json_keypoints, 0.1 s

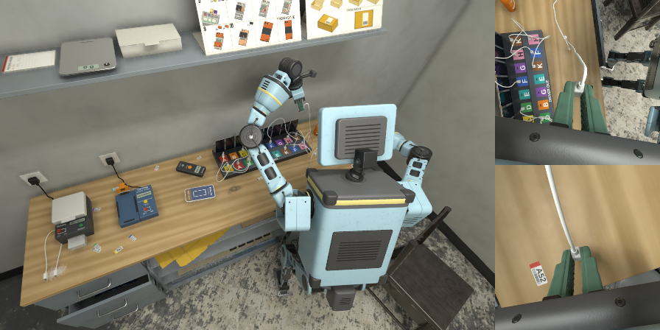R 581 -280 846, -7 35 -93, 98 20 1, 10. L 448 180 1333, -1 -42 -91, -100 -1 1, 10. Base. Camera -433 529 2036, 61 -9 -78, -7 -100 6
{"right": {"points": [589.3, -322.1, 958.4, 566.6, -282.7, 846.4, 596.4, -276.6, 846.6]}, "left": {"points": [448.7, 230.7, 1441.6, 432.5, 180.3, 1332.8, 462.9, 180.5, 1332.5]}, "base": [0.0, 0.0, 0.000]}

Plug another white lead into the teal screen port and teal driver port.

{"right": {"points": [591.9, -329.2, 956.0, 574.5, -289.6, 843.6, 594.0, -285.4, 843.9]}, "left": {"points": [439.9, 247.4, 1443.5, 428.8, 197.2, 1334.6, 448.8, 197.3, 1334.3]}}
